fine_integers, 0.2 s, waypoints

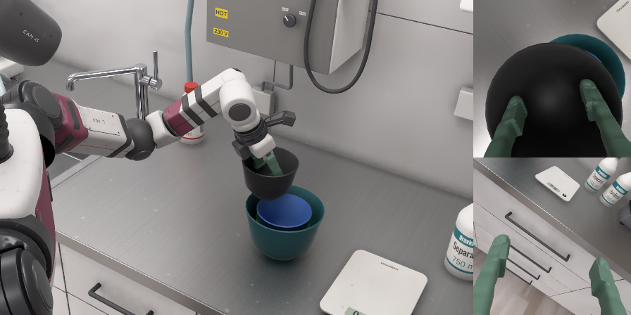R 497 -309 1092, 49 71 -50, 87 -44 23, 100. L 553 305 1155, 41 13 -90, 30 -95 0, 69. Camera 199 -745 1901, 22 81 -54, 97 -23 4
49666,-30858,109194,-20034,-14207,-13338,10000,55340,30501,115498,-29652,-4544,-6703,6911

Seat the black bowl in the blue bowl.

49633,-30860,109214,-20011,-14210,-13345,10000,57841,28150,114704,-29959,-3221,-7059,7168
